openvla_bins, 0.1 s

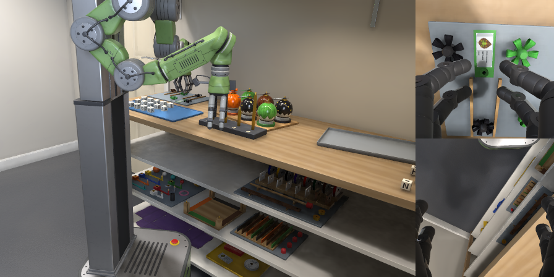R 34 -64 1157, -4 94 33, 12 -32 94, 126, tips 18 -74 147, 18 74 147, -18 74 147, -18 -74 147. L -147 -288 2050, -4 94 33, -79 -23 57, 32, tips 18 24 147, 18 -23 146, -18 -24 147, -18 24 147. Base. Camera 478, 4 -94 -33

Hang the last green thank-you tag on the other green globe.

128 128 128 128 128 128 255 128 128 128 128 128 128 128 128 128 128 128 128 126 134 127 128 127 128 64 128 128 128 128 128 128 128 128 128 128 128 128 128 128 128
